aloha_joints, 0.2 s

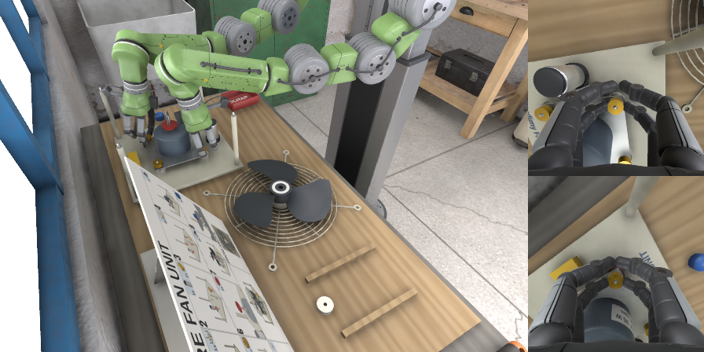R joints -6 49 19 37 131 121 -87, 714 -163 57, 13 -11 -99, -65 -76 0, 0, tips 18 -9 143, 18 6 142, -18 17 146, -18 -18 146. L joints -20 38 37 30 121 152 30, 582 -7 56, -18 0 -98, 30 95 -6, 1, tips 19 11 143, 18 -6 142, -18 -18 147, -18 18 146. Torso joints 635. Base. Camera 873 666 630, -42 -58 -69, -81 58 1
[-0.357, 0.667, 0.646, 0.518, 2.106, 2.653, 0.531, 0.01, 0.019, 0.011, 0.143, 0.018, -0.006, 0.142, -0.018, -0.018, 0.147, -0.018, 0.018, 0.146, -0.102, 0.859, 0.335, 0.638, 2.295, 2.115, -1.516, 0.00, 0.018, -0.009, 0.143, 0.018, 0.006, 0.142, -0.018, 0.017, 0.146, -0.018, -0.018, 0.146, 0.635, 0.000, 0.000, 0.000]

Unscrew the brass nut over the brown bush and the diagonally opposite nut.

[-0.355, 0.679, 0.639, 0.505, 2.113, 2.649, 0.508, 0.24, 0.019, 0.023, 0.147, 0.018, -0.023, 0.147, -0.018, -0.023, 0.147, -0.018, 0.023, 0.147, -0.087, 0.816, 0.392, 0.634, 2.379, 2.073, -1.906, 0.13, 0.018, -0.019, 0.146, 0.018, 0.019, 0.146, -0.018, 0.018, 0.145, -0.018, -0.018, 0.146, 0.636, 0.000, 0.000, 0.000]
